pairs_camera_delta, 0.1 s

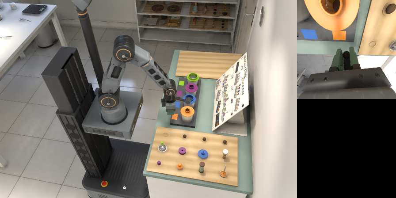R 126 70 1525, 8 69 72, 1 72 -69, 19. Base. Camera 1268, -8 -68 -73

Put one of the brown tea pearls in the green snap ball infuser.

position x=+21 y=-42 z=+25 rotation rx=+0.6 ry=-1.2 rz=-1.5 grip=-2 | base forward=+0 left=+0 turn_left=+0.0
